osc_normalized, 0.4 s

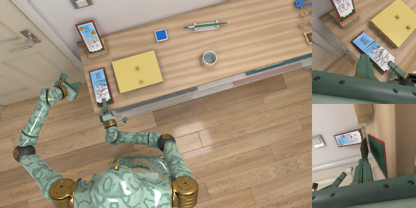R 513 153 44, 96 27 -7, -7 -2 -100, 0. L 581 261 149, 46 -40 -79, -65 -76 1, 0. Base. Camera 251 -137 1471, 16 0 -99, -2 -100 -1

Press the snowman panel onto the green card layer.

[-0.003, 0.003, -0.103, 0.000, 0.000, 0.000, 1.00, 0.190, -0.145, -0.228, 0.031, 0.022, -0.047, 1.00, 0.000, 0.000, 0.000]
